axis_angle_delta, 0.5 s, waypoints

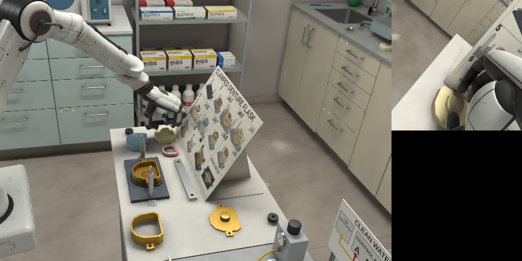R 678 300 35, -1 -1 -100, 99 -10 -1, 26, tips 23 33 154, 23 99 156, 9 62 106, -14 57 94, -30 55 84. Base. Camera 225 -909 824, 37 77 -52, 91 -40 6

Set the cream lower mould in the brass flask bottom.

position: 0.2 -0.2 -1.7; rotation: 0.56 -0.42 -0.72 1.5; gripper: 2.6; thumb: 0.0 -0.1 0.0; index: 0.0 0.0 0.0; middle: 0.0 0.0 -0.1; ring: 0.0 0.0 0.0; little: 0.1 0.0 0.0
base: 0.0 0.0 0.0
